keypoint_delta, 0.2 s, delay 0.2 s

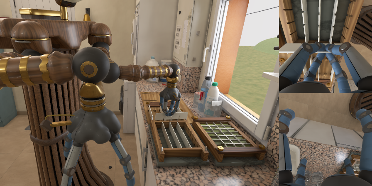R -105 375 411, 0 100 0, 45 0 89, 195, tips 0 -110 179, 109 0 179, 0 109 179, -109 0 179. L 208 535 1074, -1 100 1, -58 0 -81, 7, tips 0 13 179, 13 1 179, -1 -13 178, -14 -1 178. Base. Camera 697, 1 35 94, 100 -4 0

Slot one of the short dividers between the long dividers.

R500499501501500499501500499r500500500 L503525493504500504499500491t500495497i492498496m501508496r507503496 B500500500
